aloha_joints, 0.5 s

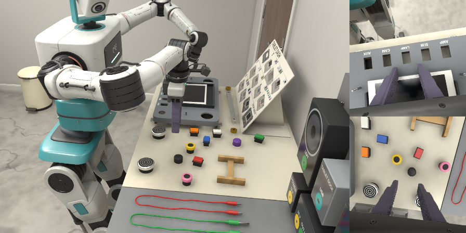R joints 109 40 -98 117 -75 88 75, 380 -139 144, 0 0 -100, 0 -100 0, 46. L joints 111 53 -120 111 -66 87 51, 334 257 72, -36 0 -93, 0 100 0, 45. Torso joints 366. Base. Camera 459 -1030 720, -8 85 -52, 99 11 2
[1.938, 0.925, -2.089, 1.938, -1.144, 1.516, 0.887, 0.36, 1.904, 0.696, -1.709, 2.036, -1.305, 1.528, 1.318, 0.36, 0.366, 0.000, 0.000, 0.000]

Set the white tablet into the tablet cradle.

[1.911, 0.879, -2.072, 1.834, -1.143, 1.527, 0.834, 0.36, 1.903, 0.695, -1.709, 2.035, -1.304, 1.528, 1.317, 0.36, 0.366, 0.000, 0.000, 0.000]
